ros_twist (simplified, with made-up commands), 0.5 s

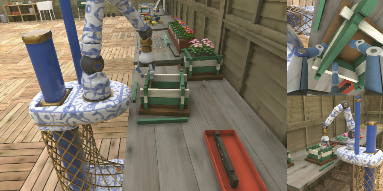R 321 176 174, 0 -1 -100, 99 -13 0, 63, tips 0 -29 146, 39 22 147, -39 22 147. Base. Camera 321 -915 661, -2 87 -49, 100 0 -5

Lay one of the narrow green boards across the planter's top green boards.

twist: {linear: {x: -0.078, y: 0.134, z: 0.029}, angular: {x: 0.00, y: 0.00, z: 0.09}}
gripper: {position: 0.063}
thumb: {thumb_x: 0.000, thumb_y: 0.000, thumb_z: 0.000}
index: {index_x: 0.000, index_y: 0.000, index_z: 0.000}
middle: {middle_x: 0.000, middle_y: 0.000, middle_z: 0.000}
cmd_vel: {linear: {x: 0.000, y: 0.000}, angular: {z: 0.000}}
